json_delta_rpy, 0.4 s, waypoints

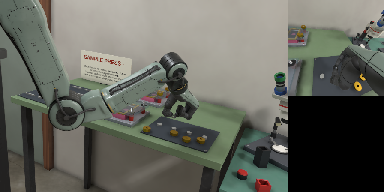R 459 -381 47, 17 32 -93, 73 -68 -10, 7, tips 22 36 129, 24 72 131, 8 53 83, -13 49 74. Camera -491 -542 431, 91 27 -31, 31 -95 8

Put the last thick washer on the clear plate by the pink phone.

{"arm": {"position": {"x": 39.7, "y": 73.8, "z": 23.8}, "rotation": {"roll": -10.5, "pitch": 5.3, "yaw": -1.2}, "grip": 0.04, "thumb": {"thumb_x": 0.0, "thumb_y": 1.8, "thumb_z": -1.2}, "index": {"index_x": 0.0, "index_y": -2.3, "index_z": -0.7}, "middle": {"middle_x": 0.0, "middle_y": 0.0, "middle_z": -2.0}, "ring": {"ring_x": 0.0, "ring_y": 1.0, "ring_z": -2.0}}}
